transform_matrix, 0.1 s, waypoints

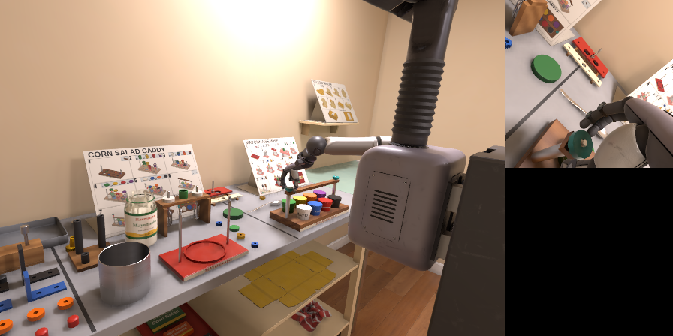R 510 -251 1002, -1 1 -100, 100 -8 -1, 38, tips 12 13 104, 20 64 105, 5 64 105, -8 35 51. Base. Camera -129 590 1317, 69 -69 -23, -69 -72 6
matrix: 0.081 0.997 -0.014 0.510 0.997 -0.081 0.005 -0.251 0.004 -0.014 -1.000 1.002; gripper: 0.038; thumb: 0.012 0.013 0.104; index: 0.020 0.064 0.105; middle: 0.005 0.064 0.105; ring: -0.008 0.035 0.051
base: 0.000 0.000 0.000

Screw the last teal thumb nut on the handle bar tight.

matrix: -0.294 0.956 -0.001 0.511 0.956 0.294 0.004 -0.251 0.004 0.000 -1.000 1.003; gripper: 0.039; thumb: 0.012 0.014 0.104; ring: -0.008 0.034 0.054
base: 0.000 0.001 0.000
